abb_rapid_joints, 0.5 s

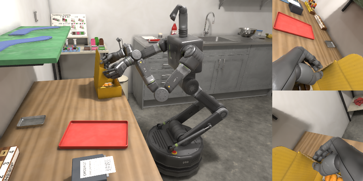R joints 67 16 -56 103 2 -91 149, 636 -26 178, 77 54 -35, 47 -84 -26, 5, tips 14 36 124, 21 54 125, 3 57 127, -13 56 123, -28 48 109. L joints 46 9 -24 114 -21 -98 123, 614 185 179, 89 -26 -38, -19 -96 22, 3, tips 15 -37 124, 21 -55 127, 5 -56 126, -13 -54 122, -27 -50 109. Torso joints 206. Base. Camera 656 1373 595, -18 -89 -42, -98 19 2
T_ROB_R: MoveAbsJ [67.1,15.6,-56.3,102.9,2.4,-91.1,148.9], vmax, fine, tool0;
T_ROB_R: g_MoveTo 4.6;
T_ROB_R: Set_thumb [13.5,35.9,124.2];
T_ROB_R: Set_index [20.9,53.6,125.2];
T_ROB_R: Set_middle [3.0,57.4,127.1];
T_ROB_R: Set_ring [-13.1,55.5,122.9];
T_ROB_R: Set_little [-27.7,48.4,109.4];
T_ROB_L: MoveAbsJ [45.7,9.1,-24.3,113.7,-21.4,-97.7,122.6], vmax, fine, tool0;
T_ROB_L: g_MoveTo 3.3;
T_ROB_L: Set_thumb [14.7,-37.2,124.1];
T_ROB_L: Set_index [21.2,-54.7,126.6];
T_ROB_L: Set_middle [4.7,-56.3,125.8];
T_ROB_L: Set_ring [-12.8,-54.4,122.4];
T_ROB_L: Set_little [-27.3,-50.2,108.9];
Set_torso [206.5];
Set_base [0.0,0.0,0.0];

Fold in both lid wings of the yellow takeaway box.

T_ROB_R: MoveAbsJ [62.6,17.5,-57.4,108.4,1.7,-90.8,150.4], vmax, fine, tool0;
T_ROB_R: g_MoveTo 0.0;
T_ROB_R: Set_thumb [17.3,50.2,120.0];
T_ROB_R: Set_index [20.3,47.4,123.2];
T_ROB_R: Set_middle [3.8,47.4,123.3];
T_ROB_R: Set_ring [-12.1,49.2,121.1];
T_ROB_R: Set_little [-27.7,49.0,109.4];
T_ROB_L: MoveAbsJ [44.8,5.2,-33.2,110.8,-37.4,-107.4,126.5], vmax, fine, tool0;
T_ROB_L: g_MoveTo 0.6;
T_ROB_L: Set_thumb [17.6,-49.0,120.2];
T_ROB_L: Set_index [20.1,-43.8,122.6];
T_ROB_L: Set_middle [4.5,-48.7,122.5];
T_ROB_L: Set_ring [-12.4,-50.9,120.4];
T_ROB_L: Set_little [-27.6,-49.2,108.8];
